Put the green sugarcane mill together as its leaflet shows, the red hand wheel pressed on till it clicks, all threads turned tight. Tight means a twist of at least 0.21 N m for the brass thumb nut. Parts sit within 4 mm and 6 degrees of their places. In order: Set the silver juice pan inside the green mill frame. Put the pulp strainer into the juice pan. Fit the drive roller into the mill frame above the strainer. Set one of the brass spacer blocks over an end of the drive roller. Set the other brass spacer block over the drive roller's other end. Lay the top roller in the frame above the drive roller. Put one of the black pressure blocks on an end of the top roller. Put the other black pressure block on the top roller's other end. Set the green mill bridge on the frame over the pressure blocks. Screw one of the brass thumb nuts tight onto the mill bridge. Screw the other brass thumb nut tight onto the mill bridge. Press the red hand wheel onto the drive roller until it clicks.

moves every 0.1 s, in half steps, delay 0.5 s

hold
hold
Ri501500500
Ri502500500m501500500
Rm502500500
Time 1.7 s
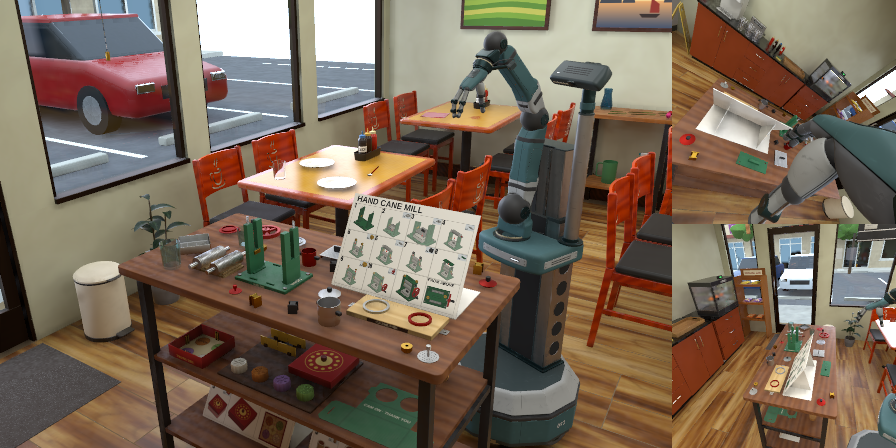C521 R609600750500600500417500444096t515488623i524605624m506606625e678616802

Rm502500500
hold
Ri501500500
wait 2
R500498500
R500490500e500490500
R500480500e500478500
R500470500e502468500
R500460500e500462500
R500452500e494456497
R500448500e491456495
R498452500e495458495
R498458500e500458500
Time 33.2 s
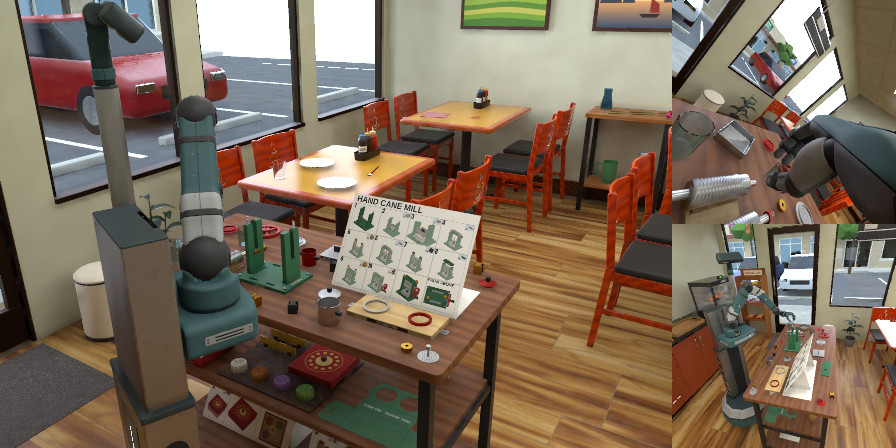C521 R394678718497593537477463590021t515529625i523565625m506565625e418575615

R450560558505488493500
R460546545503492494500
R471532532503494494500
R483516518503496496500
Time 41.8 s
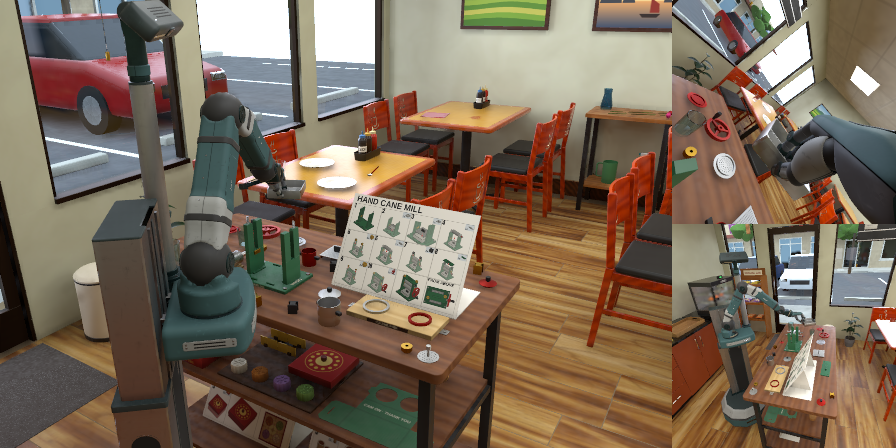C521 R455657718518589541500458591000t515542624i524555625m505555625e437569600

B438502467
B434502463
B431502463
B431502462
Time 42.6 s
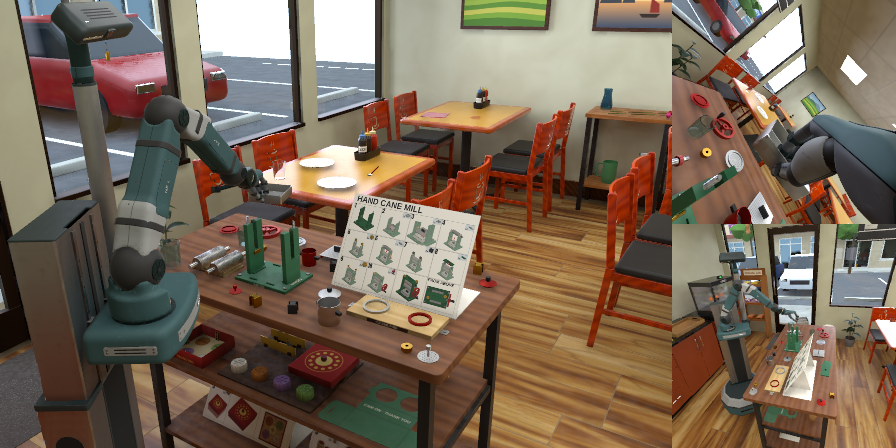C521 R437657706525589538515458590000t515542624i523555625m504555625e400569593

B455501475
B464501482
R500500500 B474501486
R500500500 B485500492
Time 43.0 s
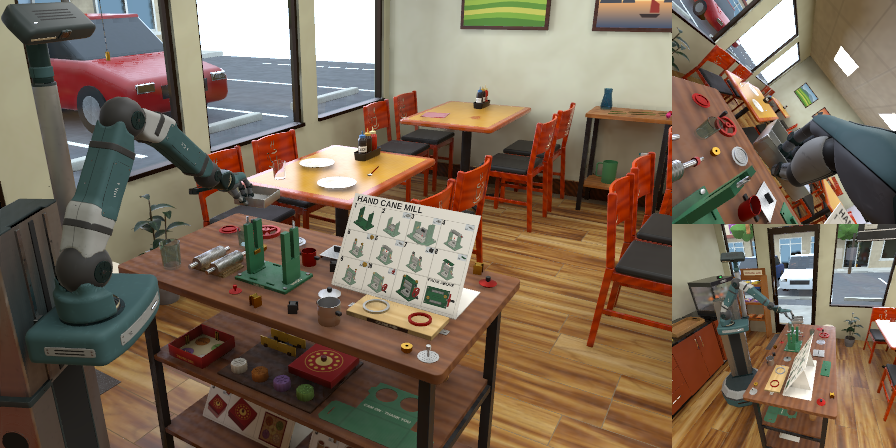C521 R426657700529589535524458588000t515542624i523555625m504555625e377569591

hold
Rt502520492i498489496m501488493
hold
hold
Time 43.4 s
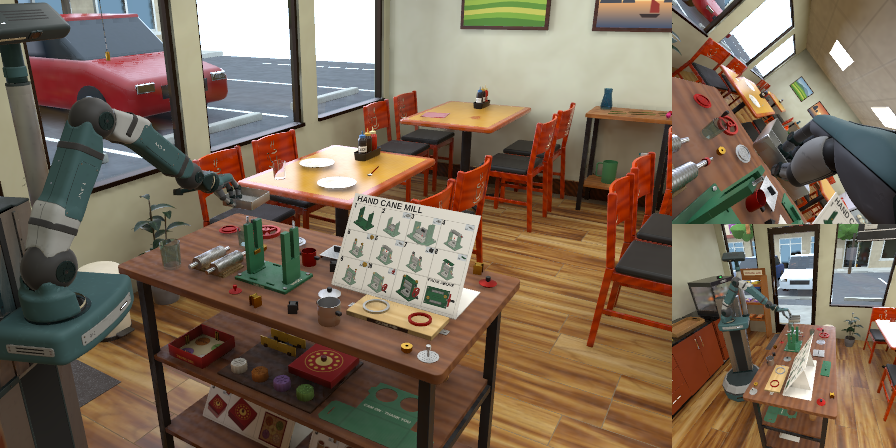C521 R419657697531589533530458586000t515542624i523555625m504555625e364569591

hold
R515498492500502500500 B500500500
R532498484500506500500
R552496473498510502500
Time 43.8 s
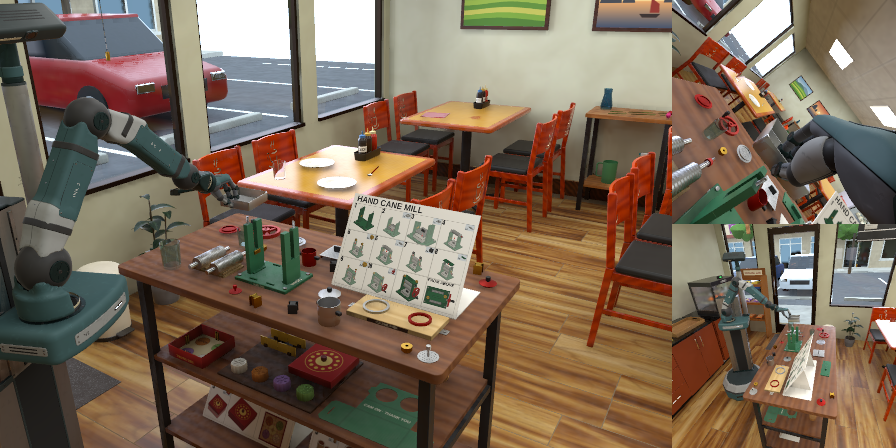C521 R418657697531589533530458586000t515542624i523555625m507555625e362569592

R569496465498514502500
R571498465498514502500
R563506470498512502500
R543516480500508500500
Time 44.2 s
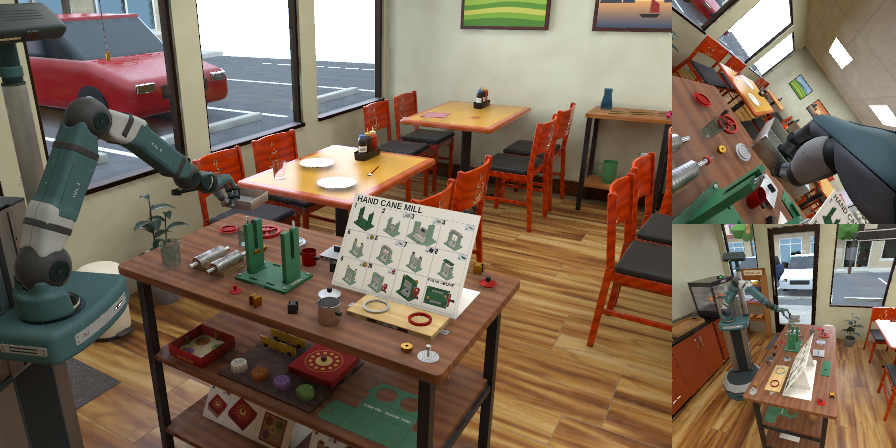C521 R421657696532589532531458585000t515542624i523555625m507555625e363569591

R524530485500506500500
R511540491
R504546497
R502556498
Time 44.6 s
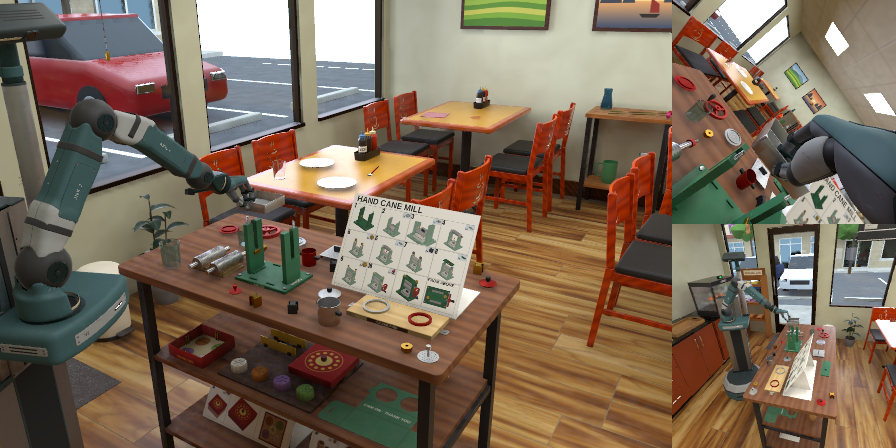C521 R435657689533591527540461583000t515542624i523555625m507555625e367570590

R500566500
R500572500
R500574500
R500572498
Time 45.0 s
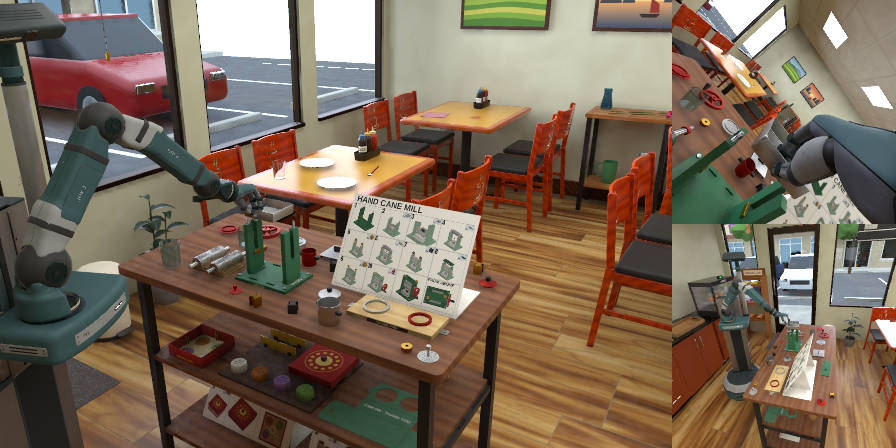C521 R438665688533591526542461582000t515542624i523555625m507555625e371573593

R498572498
R498572500
R500572500
R500570500
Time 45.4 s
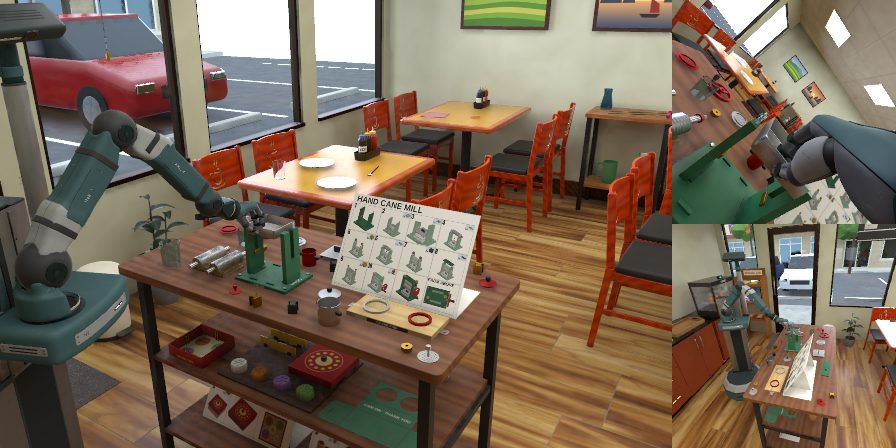C521 R438680688533591526542461582000t515542624i523555625m507555625e376579599

R500570498
R498562500
R498550500t503521491i498491496
R498530500
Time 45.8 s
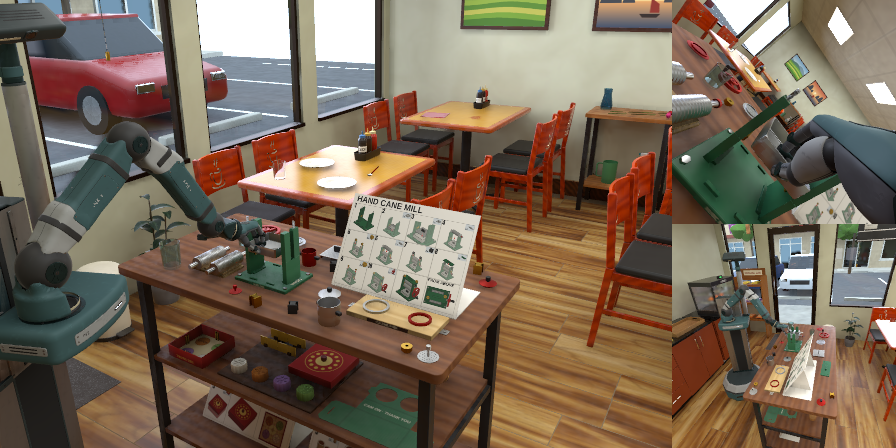C521 R438696688533591526542461582000t515542624i523555625m507555625e380588606

R500512498
R500502500
hold
hold
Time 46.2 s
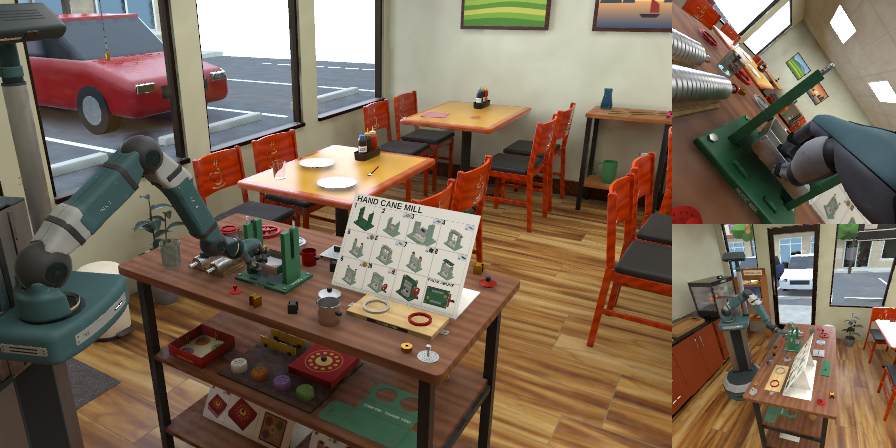C521 R438709688533591526542461582000t515542624i523555625m507555625e384597611

hold
R498498498502500500500
R498500498502502502500
R498506498502502502500
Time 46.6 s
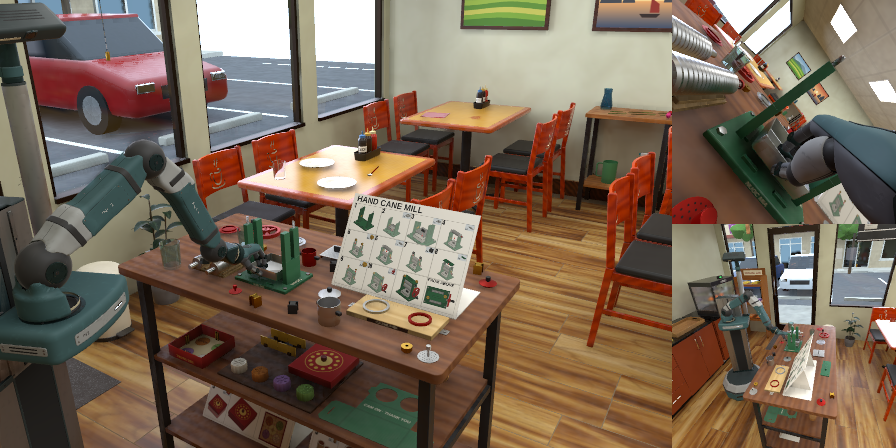C521 R438711688533591526542461582000t515542624i523555625m507555625e385598612

R498512498502502502500
R498514498
R500514498
R500510498
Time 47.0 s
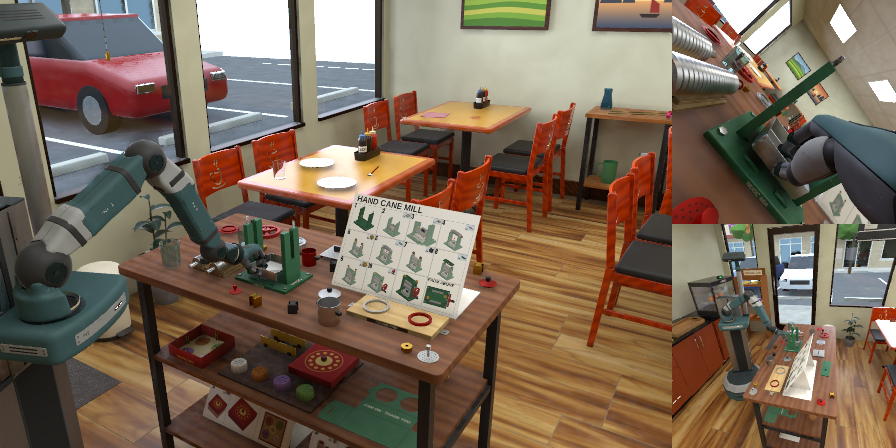C521 R438711687532591526543461581000t515542624i523555625m507555625e385598612

hold
hold
hold
R500500500t501510496i499495498m499493496
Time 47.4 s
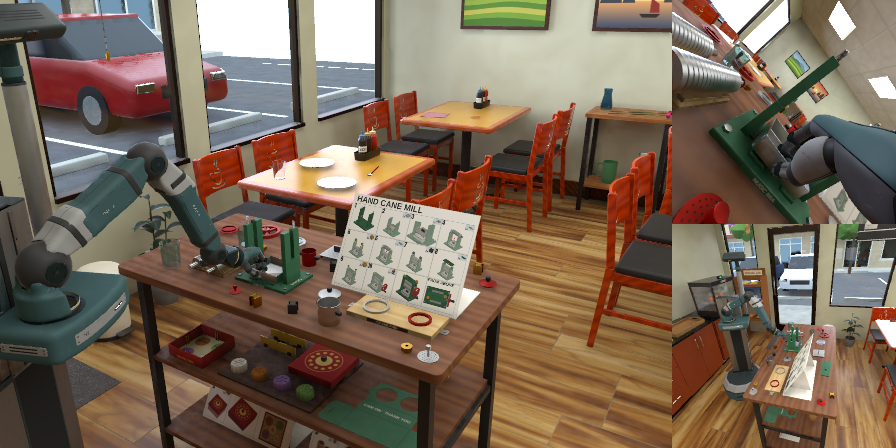C521 R438714687532591527544461581000t515542624i523555625m507555625e385600613

Rt500499500i500499500m500499500
Rt500498500i500502500m500502500
Rt500496500i500504500m500504500
Rt500489500i500510500m500510500
Rt500488500i500510500m499509500
Rt500492500i500504500m499505500
Rt500494500
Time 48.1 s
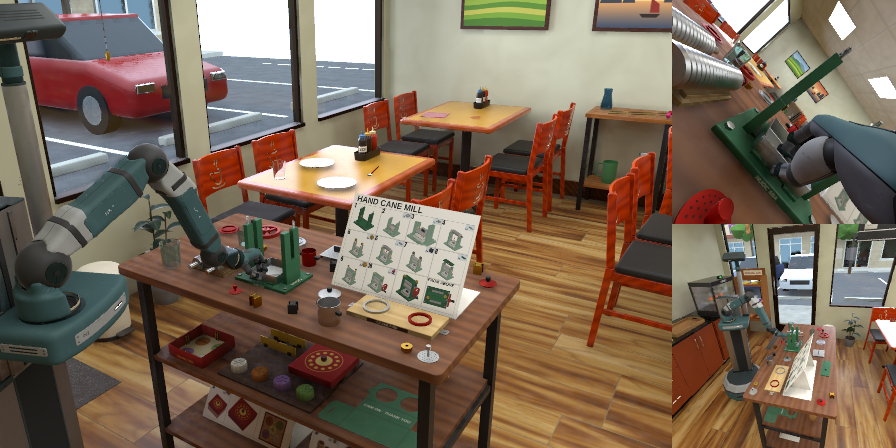C521 R438715687532591527544461581001t515540624i524556625m508556625e386601613

Rm500499500
Rt500495501m500499500
hold
hold
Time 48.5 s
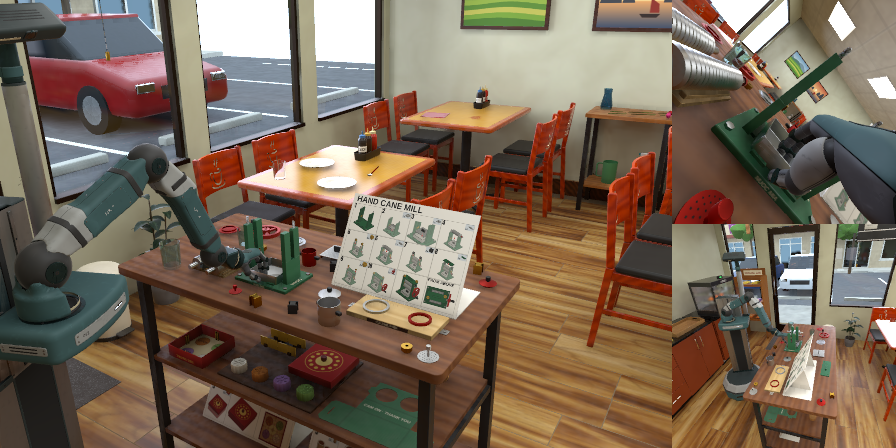C521 R438715687532591527544461581019t515532624i523566625m507565625e386601613

R500486500t500495501
R500466500t500492501i500502500m500502500
R500444500t500496500
R500430498t500501500
R500432498
R500440500
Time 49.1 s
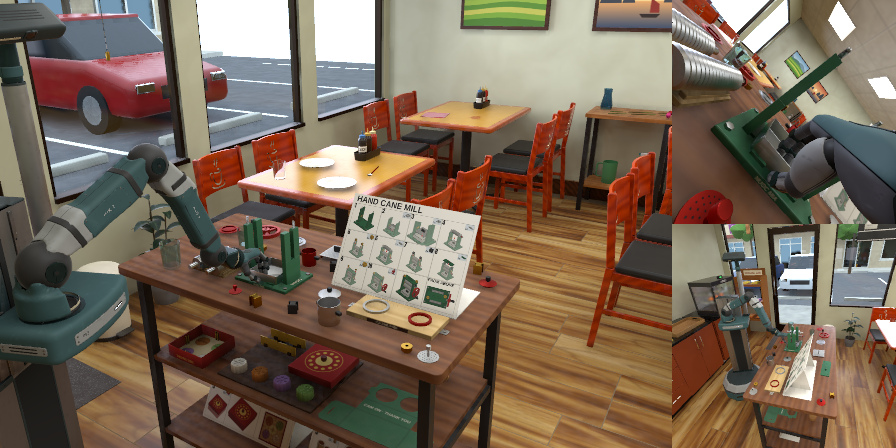C521 R438714687532591527544461581019t515530624i523564625m507564625e385600613

R500446500
R500444500
R504426497500502502500
R513410492497504504500
